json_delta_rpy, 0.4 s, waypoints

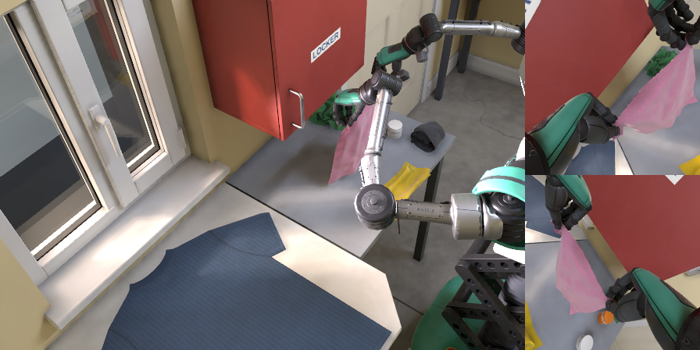R 569 -127 1074, 5 0 -100, 88 46 5, 0, tips 15 43 123, 21 55 125, 4 54 124, -12 50 122, -28 52 109. L 566 79 1072, 7 13 -99, -98 19 -5, 0, tips 14 -40 125, 22 -51 126, 3 -49 126, -12 -47 121, -28 -48 109. Base. Camera -88 1105 2169, 48 -48 -73, -77 -63 -9

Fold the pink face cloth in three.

{"right": {"position": {"x": -17.2, "y": -0.4, "z": -19.4}, "rotation": {"roll": 0.0, "pitch": 1.9, "yaw": 0.1}, "thumb": {"thumb_x": 1.1, "thumb_y": 4.5, "thumb_z": -1.1}, "index": {"index_x": -0.6, "index_y": -4.0, "index_z": -1.1}, "middle": {"middle_x": 0.1, "middle_y": -0.4, "middle_z": -0.1}, "ring": {"ring_x": 0.0, "ring_y": -0.1, "ring_z": 0.0}, "little": {"little_x": 0.1, "little_y": 0.0, "little_z": 0.0}}, "left": {"position": {"x": -17.6, "y": 0.5, "z": -19.2}, "rotation": {"roll": 0.1, "pitch": 2.0, "yaw": 0.4}, "grip": 0.01, "thumb": {"thumb_x": 2.1, "thumb_y": -14.1, "thumb_z": -4.5}, "index": {"index_x": -1.6, "index_y": 7.4, "index_z": -2.8}, "middle": {"middle_x": 0.3, "middle_y": 3.4, "middle_z": -2.0}, "ring": {"ring_x": 0.0, "ring_y": 0.2, "ring_z": -0.1}, "little": {"little_x": 0.0, "little_y": -0.6, "little_z": 0.4}}, "base": {"forward": -0.2, "left": 0.0, "turn_left": 0.0}}
